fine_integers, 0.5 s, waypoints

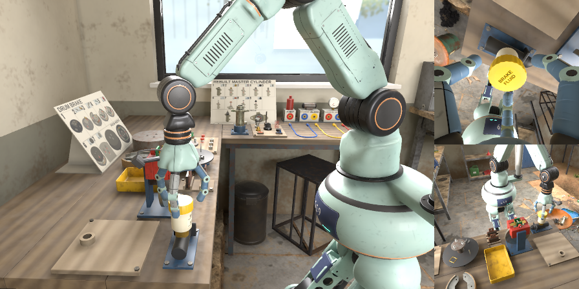R 467 107 135, 0 0 -100, -16 -99 0, 82, tips 0 -49 146, 43 24 147, -41 26 147. Base. Camera 421 731 486, -6 -95 -32, -100 6 0
46728,10652,13483,-31298,2515,3,8246,0,-4940,14638,4282,2434,14667,-4133,2640,14667,0,0,0

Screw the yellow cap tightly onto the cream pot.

44768,10222,21468,-30734,2468,-2405,10058,0,-5777,14609,5015,2937,14663,-5006,2960,14639,-10,-4,-1
